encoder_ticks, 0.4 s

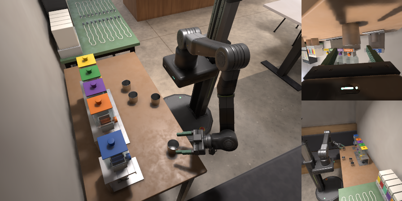R joints -81 76 71 -62 85 -31, 366 492 76, 81 -48 -33, 51 86 0, 84. Torso joints 475. Base. Camera 652 853 912, -24 -61 -76, -92 39 -1
1125,2911,2854,1345,3014,1700,84,475,0,0,2048

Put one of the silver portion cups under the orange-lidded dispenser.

1132,2922,2852,1338,3006,1706,84,475,0,0,2048
